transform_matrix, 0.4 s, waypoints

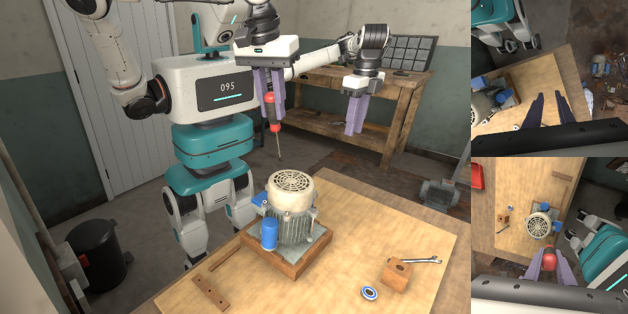R 368 -14 385, -2 23 -97, -95 -31 -5, 29. L 400 288 270, 0 0 -100, 1 100 0, 30. Base. Camera 808 -420 597, -73 49 -49, 57 82 -2
right matrix: 0.315 -0.949 -0.023 0.368 -0.921 -0.311 0.232 -0.014 -0.228 -0.052 -0.972 0.385; gripper: 0.029
left matrix: -1.000 0.006 0.001 0.400 0.006 1.000 -0.002 0.288 -0.001 -0.002 -1.000 0.270; gripper: 0.030
base: 0.000 0.000 0.000

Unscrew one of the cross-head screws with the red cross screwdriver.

right matrix: -0.114 -0.993 0.003 0.368 -0.993 0.114 0.007 -0.019 -0.007 -0.002 -1.000 0.347; gripper: 0.000
left matrix: -1.000 0.004 -0.002 0.400 0.004 1.000 0.001 0.289 0.002 0.001 -1.000 0.270
